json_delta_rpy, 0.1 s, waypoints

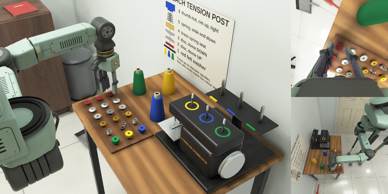R 591 415 43, 0 0 -100, 43 -90 0, 36. Base. Camera 220 -506 715, 40 70 -59, 85 -52 -3

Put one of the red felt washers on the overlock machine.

{"arm": {"position": {"x": 0.5, "y": -1.4, "z": -14.0}, "rotation": {"roll": 0.0, "pitch": -0.1, "yaw": 0.0}}, "base": {"forward": -0.1, "left": 0.4, "turn_left": 0.0}}
